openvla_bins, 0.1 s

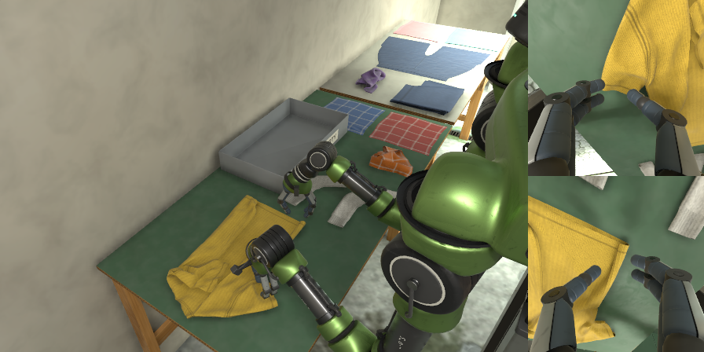R 108 113 1331, 5 78 62, 99 5 -13, 42, tips 0 -30 146, 12 29 147, -12 29 147. L -3 295 1109, 4 78 62, -46 -53 71, 31, tips 0 25 145, 12 -24 146, -12 -24 147. Base. Camera 1004, -4 -78 -62

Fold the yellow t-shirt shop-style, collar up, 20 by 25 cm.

129 133 131 128 129 131 85 128 128 128 128 128 128 128 128 128 130 133 132 128 128 128 65 128 128 128 128 128 128 128 128 128 128 128 128
